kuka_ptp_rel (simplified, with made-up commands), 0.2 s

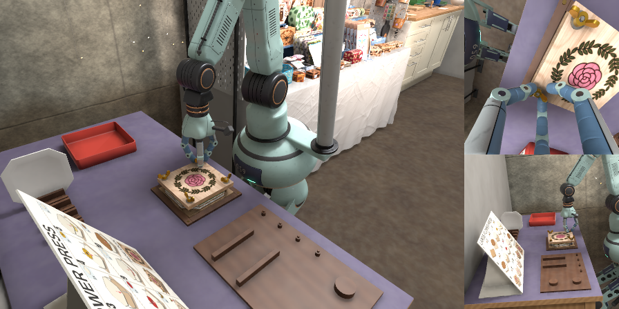R joints -9 -7 138 -4 37 15, 268 42 64, 0 -1 -100, 100 -6 0, 19, tips 0 -18 146, 15 9 146, -15 10 146. Torso joints 149. Base. Camera 689 650 560, -56 -62 -54, -75 66 1

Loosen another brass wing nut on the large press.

PTP_REL {A1 -0.36, A2 -0.44, A3 0.46, A4 -0.29, A5 0.03, A6 -23.42}
GRIP(16.1)
